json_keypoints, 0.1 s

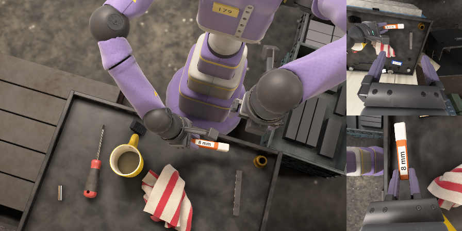R 400 -6 69, -1 53 -85, 98 16 9, 17. L 369 84 320, 0 0 -100, 0 100 0, 68. Camera 557 -18 976, -22 -7 -97, -29 96 0
{"right": {"points": [401.2, -69.5, 171.5, 382.1, -9.3, 67.8, 418.5, -3.6, 71.0]}, "left": {"points": [369.3, 84.1, 439.9, 369.0, 128.3, 320.0, 369.0, 40.3, 319.8]}}

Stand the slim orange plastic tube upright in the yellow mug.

{"right": {"points": [394.9, -63.2, 202.3, 394.5, -13.7, 92.5, 413.7, -9.6, 96.1]}, "left": {"points": [369.0, 84.3, 439.9, 369.0, 128.4, 320.0, 369.0, 40.4, 319.9]}}
